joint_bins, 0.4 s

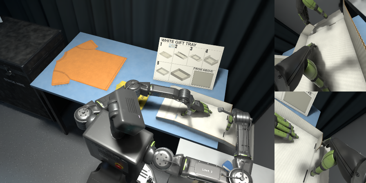R joints 118 83 -109 98 82 -61 20, 489 -470 858, 2 -1 -100, 100 -5 2, 96, tips 15 -12 123, 21 104 125, 4 106 125, -12 107 122, -28 105 102. L joints 88 -18 -88 57 -104 56 -162, 470 -274 794, 1 0 -100, -50 87 0, 96, tips 16 38 104, 22 -133 105, 1 -151 105, -13 -131 104, -31 -125 83. Torso joints 232. Base. Camera -324 -269 1892, 56 29 -78, 48 -88 1

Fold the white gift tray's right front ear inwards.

134 168 141 136 155 150 64 255 128 128 128 128 128 128 128 128 128 128 128 128 128 128 128 128 128 128 128 128 128 128 255 128 128 128 128 128 128 128 128 128 128 128 128 128 128 128 128 128 128 128
